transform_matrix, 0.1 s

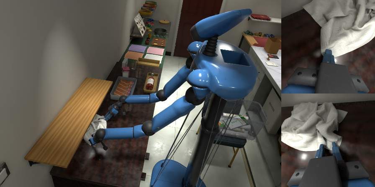R 701 -44 22, 57 35 -75, 38 -92 -14, 27. L 708 238 19, 41 -34 -85, -64 -77 0, 0. Base. Camera 257 1257 1247, 11 -81 -57, -98 -18 7
right matrix: 0.733 0.375 0.567 0.701 0.198 -0.916 0.350 -0.044 0.651 -0.144 -0.746 0.022; gripper: 0.027
left matrix: 0.650 -0.641 0.408 0.708 -0.544 -0.768 -0.339 0.238 0.531 -0.001 -0.848 0.019; gripper: 0.000
base: 0.000 0.000 0.000

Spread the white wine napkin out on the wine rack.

right matrix: 0.739 0.374 0.560 0.701 0.197 -0.915 0.351 -0.044 0.644 -0.149 -0.751 0.017; gripper: 0.028
left matrix: 0.653 -0.640 0.405 0.706 -0.544 -0.768 -0.337 0.258 0.526 0.000 -0.850 0.015; gripper: 0.003
